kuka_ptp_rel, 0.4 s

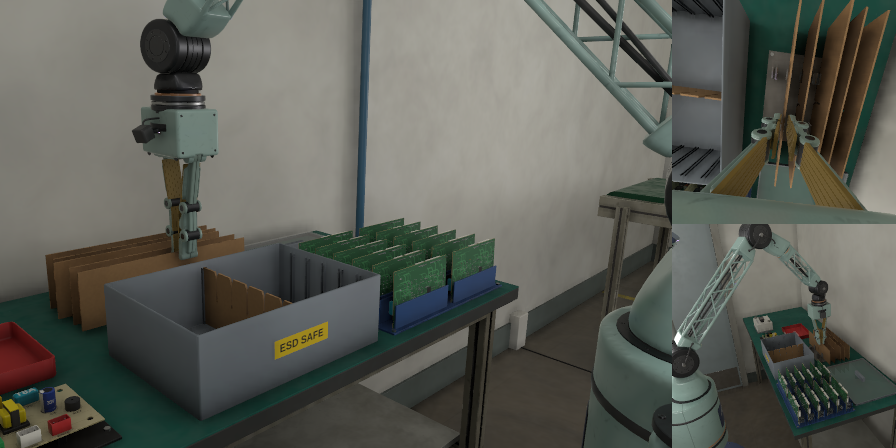R joints -16 40 98 0 42 -74, 804 215 862, 0 0 -100, 100 0 0, 12. Torso joints 24. Base. Camera -102 757 1160, 68 -70 -24, -71 -70 2

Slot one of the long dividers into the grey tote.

PTP_REL {A1 0.01, A2 0.07, A3 -0.09, A4 0.01, A5 0.11, A6 -0.02}
GRIP(0.0)
